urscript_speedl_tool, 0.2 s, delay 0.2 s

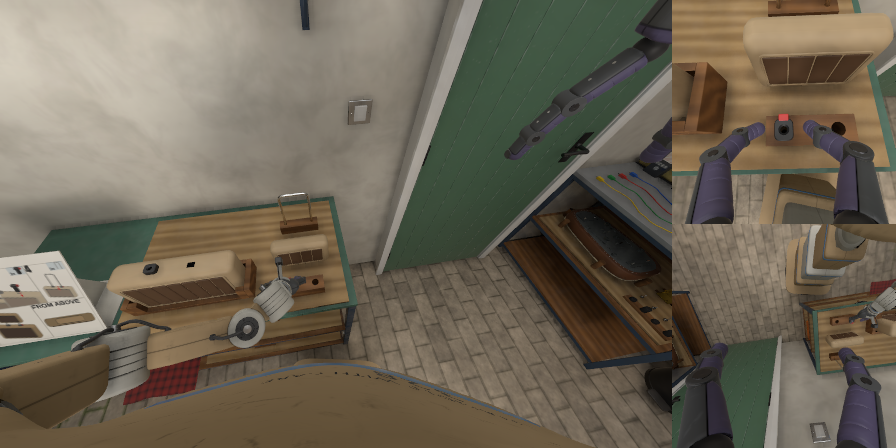R 274 142 214, 0 100 0, -100 0 4, 126, tips 0 -74 146, 0 74 147. L -160 688 302, -10 82 57, 98 0 18, 44, tips 0 31 146, 0 -30 146. Base. Head 2 52. Camera 1588, 0 79 61, 100 0 0

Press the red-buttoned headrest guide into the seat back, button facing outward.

speedl(in_tool([0.000, 0.000, 0.000, 0.00, 0.00, 0.00]), a=5) # right
rq_move(0) # right
set_thumb([0.000, 0.000, 0.000]) # right
set_index([0.000, 0.000, 0.000]) # right
speedl(in_tool([-0.046, -0.003, 0.070, 0.01, 0.00, 0.00]), a=5) # left
rq_move(166) # left
set_thumb([0.000, 0.000, 0.000]) # left
set_index([0.000, 0.000, 0.000]) # left
set_base([0.000, 0.000, 0.00])
set_head([0.00, 0.00])
